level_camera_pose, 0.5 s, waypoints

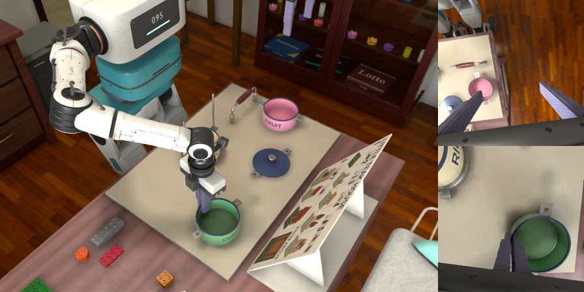R -44 959 665, 0 100 0, 68 0 -73, 4. L 258 707 1220, 0 100 0, 60 0 80, 128. Camera 1010, 0 73 68, 100 0 0
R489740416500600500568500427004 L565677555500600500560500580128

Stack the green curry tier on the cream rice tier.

R489722421500600500569500427000 L564677555
